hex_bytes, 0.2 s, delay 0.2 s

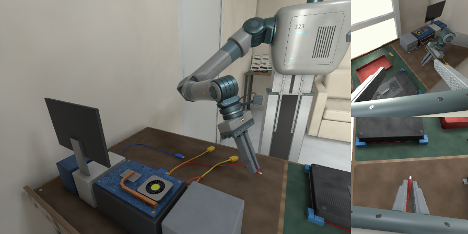R 222 348 447, 31 90 -32, -71 0 -70, 11. L 480 -6 425, -72 64 -27, -44 -12 89, 128. Base. Camera 400, -2 36 93, 100 5 0

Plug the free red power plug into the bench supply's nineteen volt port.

7FA8B97ED72180398BFFA800800800800800800000800800800
